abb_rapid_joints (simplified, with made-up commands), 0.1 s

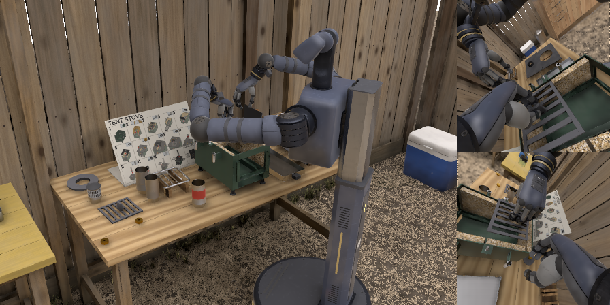R joints 75 69 -63 119 88 -69 8, 475 -231 1003, -4 -1 -100, 74 67 -4, 29, tips 15 25 125, 21 68 126, 4 69 126, -13 69 122, -28 72 110. L joints 80 12 -72 78 106 -79 -51, 494 -74 976, 0 -1 -100, 40 91 -1, 2, tips 16 -39 123, 23 -56 126, 3 -56 125, -12 -50 122, -28 -52 109. Torso joints 652. Base. Camera -454 1631 1836, 42 -78 -46, -88 -48 1
T_ROB_R: MoveAbsJ [75.3,68.7,-63.2,119.1,88.4,-69.3,7.9], v10, fine, tool0;
T_ROB_R: g_MoveTo 29.2;
T_ROB_R: Set_thumb [15.2,24.7,124.6];
T_ROB_R: Set_index [20.6,68.5,125.9];
T_ROB_R: Set_middle [3.9,69.2,125.6];
T_ROB_R: Set_ring [-13.0,69.1,121.8];
T_ROB_R: Set_little [-27.8,71.8,109.7];
T_ROB_L: MoveAbsJ [80.2,12.4,-71.8,78.0,105.8,-79.3,-50.7], v10, fine, tool0;
T_ROB_L: g_MoveTo 1.7;
T_ROB_L: Set_thumb [16.2,-39.3,123.3];
T_ROB_L: Set_index [22.9,-55.7,125.9];
T_ROB_L: Set_middle [2.6,-56.3,125.4];
T_ROB_L: Set_ring [-12.4,-49.8,121.8];
T_ROB_L: Set_little [-28.0,-51.6,109.4];
Set_torso [651.9];
Set_base [0.0,0.0,0.0];

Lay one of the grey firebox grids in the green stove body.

T_ROB_R: g_MoveTo 29.4;
T_ROB_R: Set_thumb [14.5,24.0,124.5];
T_ROB_R: Set_index [20.6,68.4,126.0];
T_ROB_R: Set_middle [4.0,69.3,125.6];
T_ROB_R: Set_ring [-13.0,69.2,121.7];
T_ROB_R: Set_little [-27.8,72.0,109.7];
T_ROB_L: MoveAbsJ [79.6,12.4,-71.5,77.5,106.2,-79.4,-51.8], v30, fine, tool0;
T_ROB_L: g_MoveTo 0.0;
T_ROB_L: Set_thumb [20.8,-70.5,107.2];
T_ROB_L: Set_index [18.9,-31.7,113.9];
T_ROB_L: Set_middle [4.4,-43.8,118.7];
T_ROB_L: Set_ring [-12.4,-49.7,121.8];
T_ROB_L: Set_little [-27.9,-51.5,109.4];
